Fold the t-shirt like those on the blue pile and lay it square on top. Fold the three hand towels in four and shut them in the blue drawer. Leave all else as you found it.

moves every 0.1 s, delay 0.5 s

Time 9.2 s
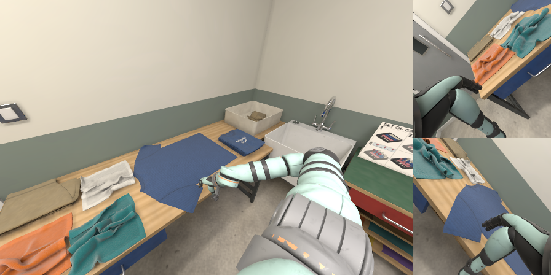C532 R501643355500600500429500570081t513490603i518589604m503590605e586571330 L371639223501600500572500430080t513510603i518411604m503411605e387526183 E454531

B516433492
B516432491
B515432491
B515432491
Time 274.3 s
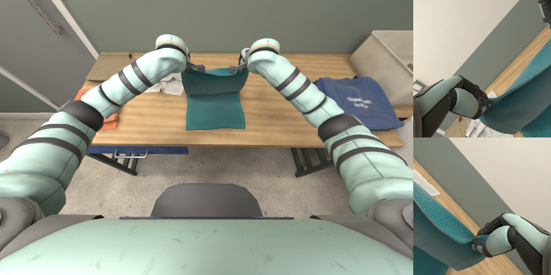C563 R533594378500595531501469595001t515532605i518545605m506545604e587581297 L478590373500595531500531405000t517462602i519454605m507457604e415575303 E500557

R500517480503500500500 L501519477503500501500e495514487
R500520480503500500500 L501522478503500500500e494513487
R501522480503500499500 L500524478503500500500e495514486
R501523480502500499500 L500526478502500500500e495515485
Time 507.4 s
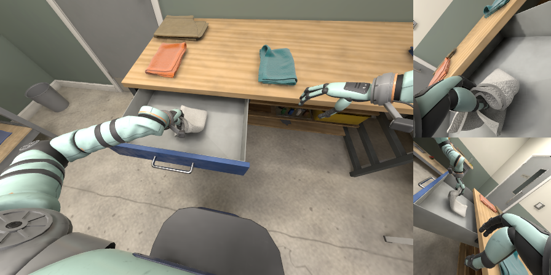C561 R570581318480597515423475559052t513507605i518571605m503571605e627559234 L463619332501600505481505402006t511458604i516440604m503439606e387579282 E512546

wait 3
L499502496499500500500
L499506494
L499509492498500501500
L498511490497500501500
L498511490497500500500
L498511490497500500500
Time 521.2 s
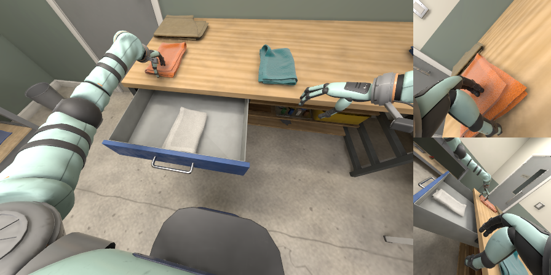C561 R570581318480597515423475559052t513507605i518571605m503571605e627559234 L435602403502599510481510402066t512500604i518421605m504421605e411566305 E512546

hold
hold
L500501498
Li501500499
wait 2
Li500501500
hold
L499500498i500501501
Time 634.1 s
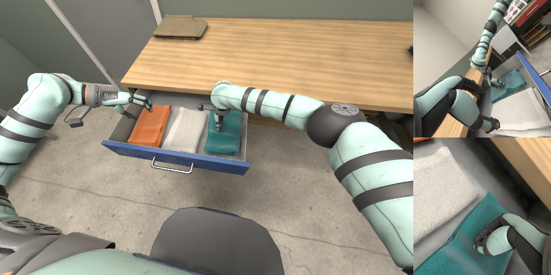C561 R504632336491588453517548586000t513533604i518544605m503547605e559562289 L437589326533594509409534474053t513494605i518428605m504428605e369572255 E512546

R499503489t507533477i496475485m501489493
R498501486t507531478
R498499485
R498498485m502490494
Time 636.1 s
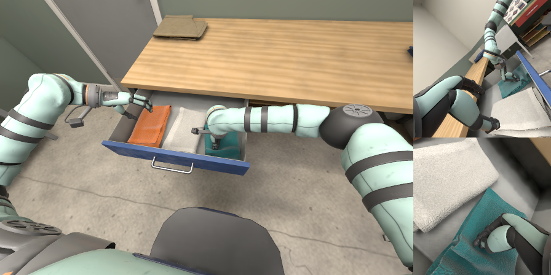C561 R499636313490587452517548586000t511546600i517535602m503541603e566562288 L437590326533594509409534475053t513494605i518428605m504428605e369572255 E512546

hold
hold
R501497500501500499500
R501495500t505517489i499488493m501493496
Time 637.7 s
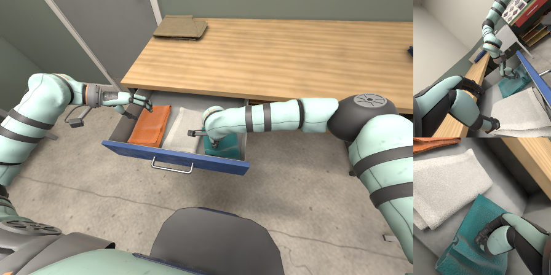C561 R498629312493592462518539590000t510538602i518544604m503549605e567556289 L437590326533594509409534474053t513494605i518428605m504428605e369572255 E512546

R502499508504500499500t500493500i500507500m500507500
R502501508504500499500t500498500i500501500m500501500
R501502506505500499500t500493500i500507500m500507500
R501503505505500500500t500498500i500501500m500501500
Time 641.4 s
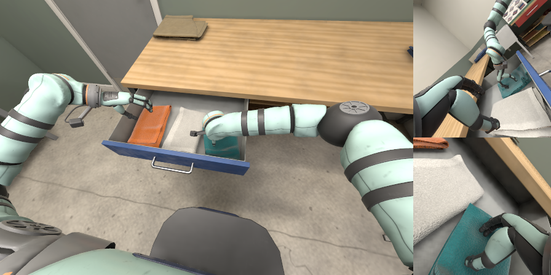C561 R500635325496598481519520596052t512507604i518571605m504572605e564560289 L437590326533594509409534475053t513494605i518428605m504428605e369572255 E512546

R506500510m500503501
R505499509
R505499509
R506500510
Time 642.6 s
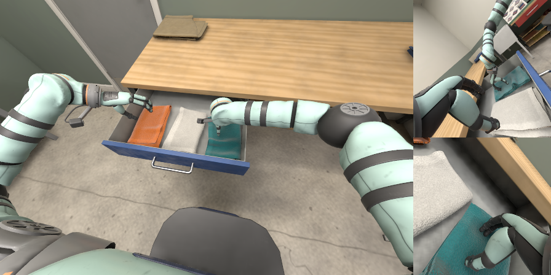C561 R505635338496598480519520596053t512507604i517573605m503572605e565561289 L437590326533594509409534475053t513494605i518428605m504428605e369572255 E512546

R505500508i500500501m499503501
R505500507
R504500506
R503500504
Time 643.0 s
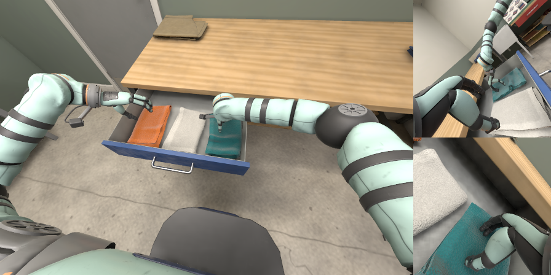C561 R507635343496598480519520596054t512507604i518573605m504572605e564562289 L437590326533594509409534475053t513494605i518428605m504428605e369572255 E512546

hold
hold
hold
R500498498
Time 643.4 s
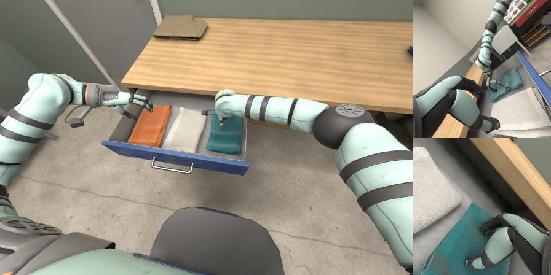C561 R509635347496598480519520596053t512507604i518573605m504572605e563562289 L437590326533594509409534475053t513494605i518428605m504428605e369572255 E512546

R500495497500500500500i499500500
R499492496501500500500i500499500m500502500
R499490495502500500500
R498488494503500499500
R497488493503500499500m500498500
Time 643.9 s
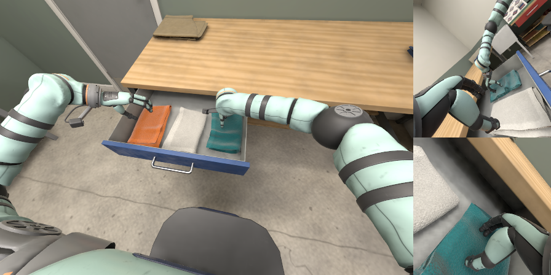C561 R510635348496598481519520596053t512507604i518573606m503572606e562562289 L437590326533594509409534475053t513494605i518428605m504428605e369572255 E512546

R496489492502500500500e501491502
R495490491502500500500
R495491490503500500500
R494493489503500499500t500501500
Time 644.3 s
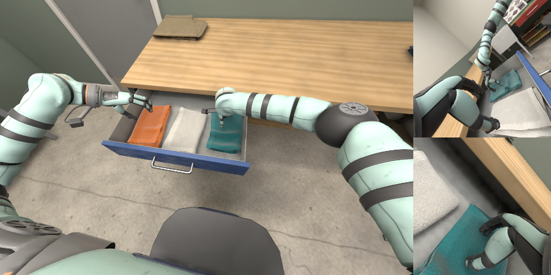C561 R509632347496598482519518597054t512507604i518572606m503574606e564561289 L437590326533594509409534474053t513494605i518428605m504428605e369572255 E512546

R493495488502500499500t501506500i500497500m500498499
R493497487502500500500t500501500i500499500
R493498487503500500500m500499500
R493499487503500499500t500498500
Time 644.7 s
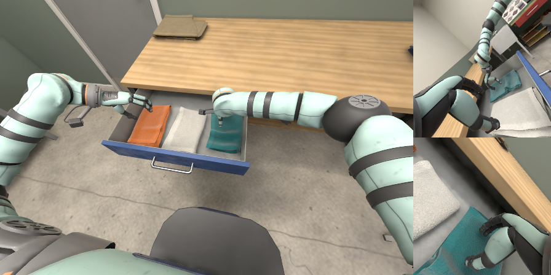C561 R507628344497599486519514597053t512507604i518572606m503573606e565556290 L437589326533594509409534474053t513494605i518428605m504428605e369572255 E512546

R493501487502500499500
R494502487502500500500
R495504489503500500500
R496506491m500499500
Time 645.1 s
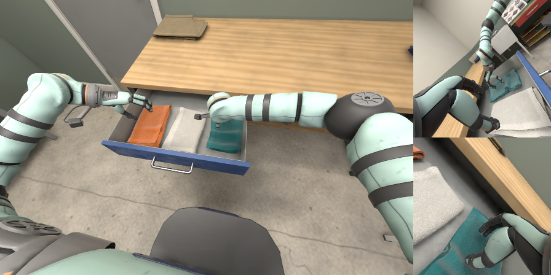C561 R504626339498600491519510598049t513510604i518570606m503571605e565555290 L437589326533594509409534475053t513494605i518428605m504428605e369572255 E512546

R498508494502500500500
R499508496502500499500
R500507497502500499500
R501505498
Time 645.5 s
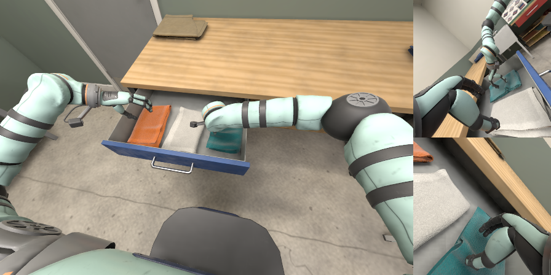C561 R501627334499600495519505598051t513508604i518571606m503571606e564556290 L437589326533594509409534474053t513494605i518428605m504428605e369572255 E512546

R501501499501500500500
R501499499
hold
hold
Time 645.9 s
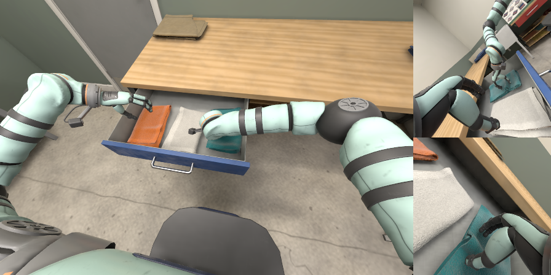C561 R499631332500600498519502598050t513508604i518571606m503571606e562559289 L437589326533594509409534474053t513494605i518428605m504428605e369572255 E512546

R501500499
R501502499
R501503499
R500503499
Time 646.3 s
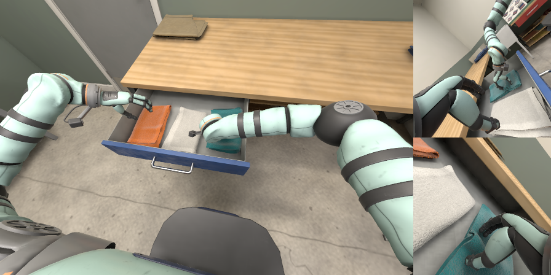C561 R500633332500600500519500598050t513508604i518571606m503571606e562560289 L437589326533594509409534474053t513494605i518428605m504428605e369572255 E512546

R500501499
hold
hold
R501500499
R501502499
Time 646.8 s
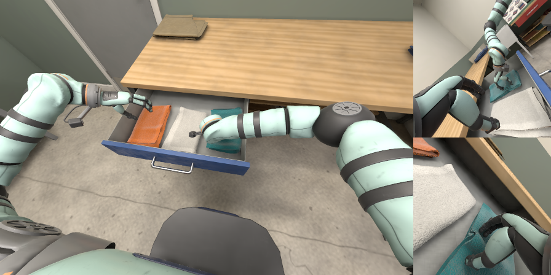C561 R500634332500600500519500598050t513508604i518571606m503570606e562561289 L437589326533594509409534474053t513494605i518428605m504428605e369572255 E512546

R500502499
R500502499t500501500
Ri500499500
R501500499
hold
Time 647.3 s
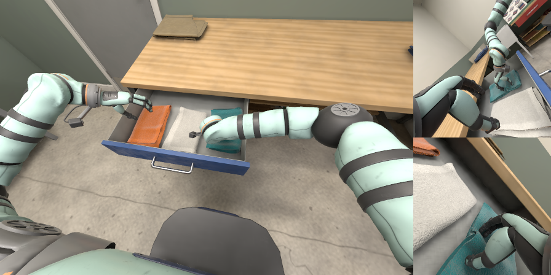C561 R500635332500600500519500598050t513508604i518571606m503570606e562561289 L437589326533594509409534474053t513494605i518428605m504428605e369572255 E512546

hold
R501500499501500501500t501498500i500502499m500503499
Rt501497500i500503499m500504499
Rt501495501i500505500m500506500
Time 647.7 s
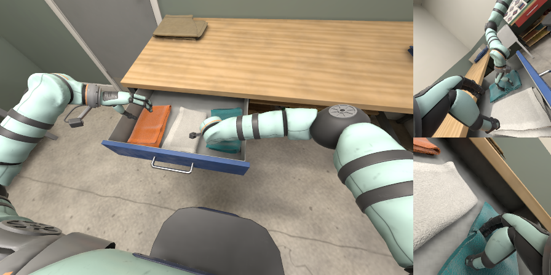C561 R500636332500600500519500598050t512508604i518571606m503570605e561562289 L437589326533594509409534475053t513494605i518428605m504428605e369572255 E512546

R500500498t501495500i500505500m500506500
hold
Rt500494499i500505500m500506500
Rt500493500i500505500m500506501
hold
Rt501494500
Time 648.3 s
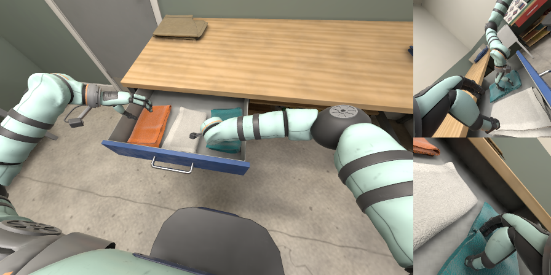C561 R500636332499600500519500598053t513506604i518573605m503572604e562563289 L437589326533594509409534474053t513494605i518428605m504428605e369572255 E512546

Rt501493499i500504500m500505500
hold
R501500498t500492499i500505500m500506500
Rt500493499m500506500
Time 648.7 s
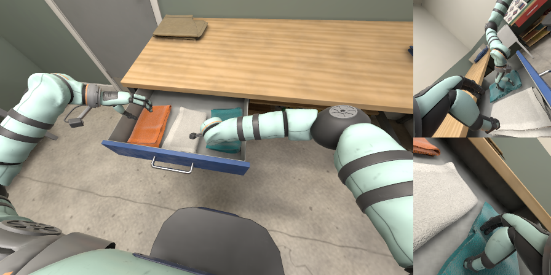C561 R499636332499600501519500598062t513503604i518577605m503577605e562563289 L437589326533594509409534474053t513494605i518428605m504428605e369572255 E512546

Rt500492498i500505499m501507499
Rt500493498
Rt500492498i500505499m500508499
R501500498m500506500
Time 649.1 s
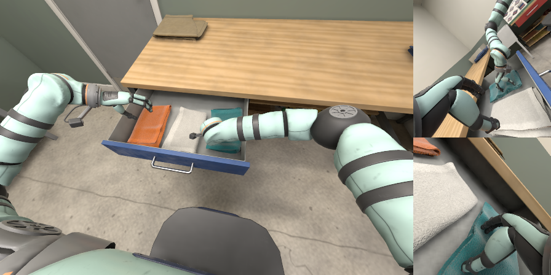C561 R499636332499600501519500598070t513499605i518582605m503581605e562563289 L437589326533594509409534474053t513494605i518428605m504428605e369572255 E512546

Rt499496499
Rt499498499
Rt499497498i500501499m499504500
Rt499498498
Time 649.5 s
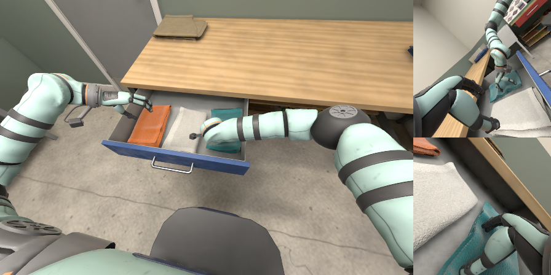C561 R500636331499600501519500598081t513492603i518586605m504586605e562563289 L437589326533594509409534474053t513494605i518428605m504428605e369572255 E512546

hold
Rt500500499
Rt500502501i501500500m500502500
R501500499t500504502i501499501m500501500
Rt500505502i501498500
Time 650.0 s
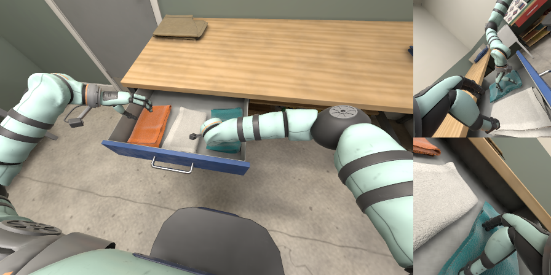C561 R500636331499600501519500598081t513490603i518589604m504589605e562563289 L437589326533594509409534475053t513494605i518428605m504428605e369572255 E512546

Rt501507502i500496501m499500500
Rt501507502i500495501m499499500
Rt501506502i500495502
Rt501505501i500494502m500499500
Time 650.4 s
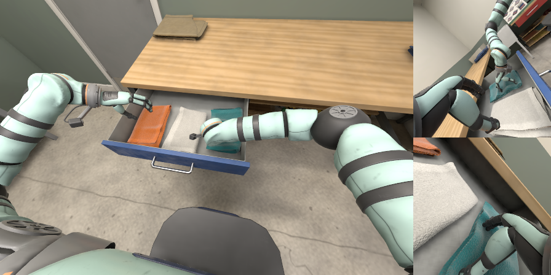C561 R500636331499600501519499598081t513489602i518589603m504590605e562563289 L437589326533594509409534475053t513494605i518428605m504428605e369572255 E512546

Ri500493502
Rt500503500i499493501m500498500
Rt500501499i499494501
Rt500499499i499495501
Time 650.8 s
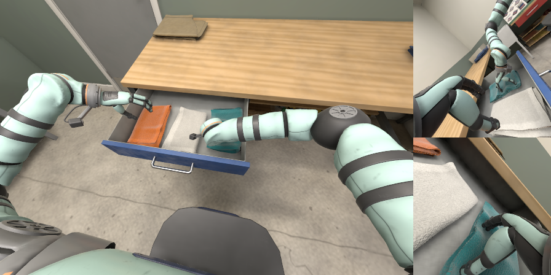C561 R500636331499600501519500598081t513494604i518587604m503590605e562563289 L437589326533594509409534475053t513494605i518428605m504428605e369572255 E512546

Ri500496501
hold
Rm500500501
hold
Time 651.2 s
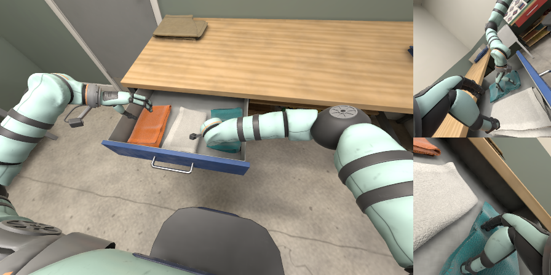C561 R500636331499600501519500598075t514497604i518582606m503589605e562563289 L437589326533594509409534475053t513494605i518428605m504428605e369572255 E512546

Rt499500500
hold
hold
hold
Ri500498500
Rm500501500
hold
hold
Rm500501499
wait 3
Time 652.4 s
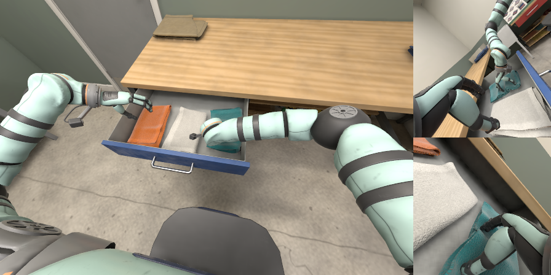C561 R500636331499600501519499598075t513496603i517579606m503587605e562563289 L437589326533594509409534474053t513494605i518428605m504428605e369572255 E512546

hold
Ri500497501
hold
hold
Ri500497500m500501501
Ri500498500
hold
Ri500499500
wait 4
Rm500501499
Ri500498500
hold
hold
hold
Ri500497501
hold
Ri500496501m500501501
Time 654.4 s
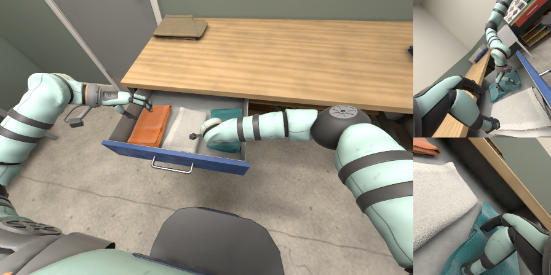C561 R500636331499600501519499598075t513496603i517579606m503588605e562563289 L437589326533594509409534474053t513494605i518428605m504428605e369572255 E512546

hold
hold
Rt500500499
hold
Ri500498500
Rt501501500
Rt501501501m500502499
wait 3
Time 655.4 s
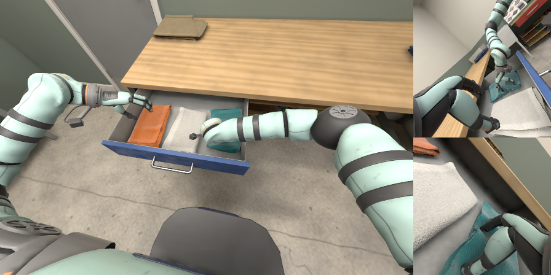C561 R500636331499600501519499598075t513496603i517578607m503587606e562563289 L437589326533594509409534475053t513494605i518428605m504428605e369572255 E512546

hold
Rt501500500m500501500
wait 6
R500499498i501497501m500499501
R500498498t501502501i500495502m500497501
R501496498500500499500i500496502m500496501
R501495498501500499500t500504502i500495501m500494500e498495501
R501494499t499507502i500503499m500499500
R501493500t499514502i500502500m500498500
R501493500501500500500t500528498i500495500m500495500
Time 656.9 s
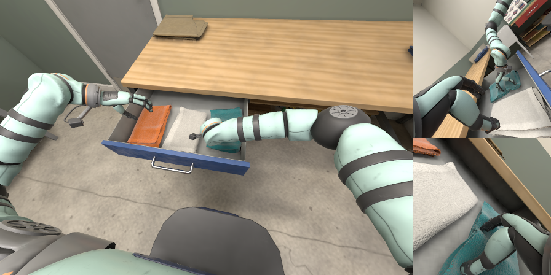C561 R499636331499600501519499598075t514496603i517579606m503588605e562563289 L437589326533594509409534474053t513494605i518428605m504428605e369572255 E512546

R501494501t501539492i499482500m500488500
R500494502t502536490i499480499m500488500
R501494503t502527488i500483497m500484498
R501495504501500500500t500505497i500495497m500492498
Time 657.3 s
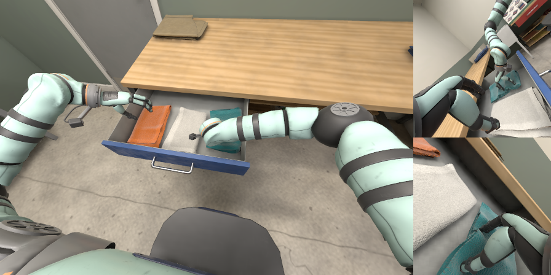C561 R500635331500600502519498598066t514499605i518573608m504583606e562561289 L437589326533594509409534475053t513494605i518428605m504428605e369572255 E512546

R501496504t498488504i501501498m500491499
R501498503501500499500t497471508i501510499m500500501
R501501502t498476507i501505500m500496501
R500503500501500500500t499479504i500509500m500503501
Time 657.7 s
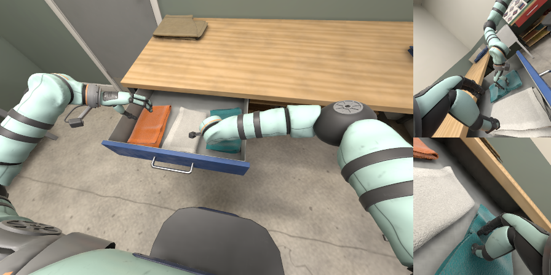C561 R500632332500600502519498598020t515534601i517561608m504574606e562560289 L437589326533594509409534474053t513494605i518428605m504428605e369572255 E512546

R500503499t500494501i500501500m500498500
R500503499501499500500t500491500i500506500m500505500
R500502499t500491500i500505500m500505500
Rt500491499m500506500
